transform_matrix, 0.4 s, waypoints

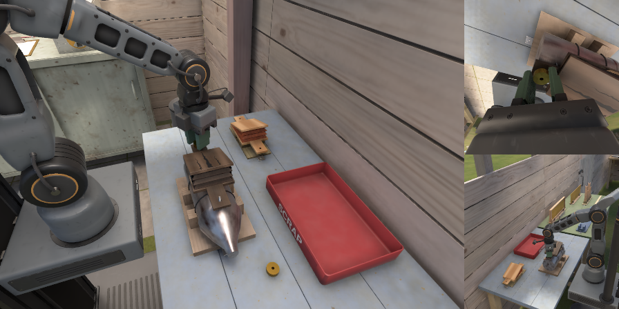R 375 49 164, 0 0 -100, 51 -86 0, 27. Camera 290 -488 564, 24 73 -64, 95 -32 -1
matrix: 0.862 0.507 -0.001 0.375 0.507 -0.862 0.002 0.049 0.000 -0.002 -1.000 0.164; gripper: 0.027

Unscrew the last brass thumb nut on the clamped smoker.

matrix: 0.163 0.987 -0.001 0.375 0.987 -0.163 0.002 0.049 0.002 -0.001 -1.000 0.165; gripper: 0.000
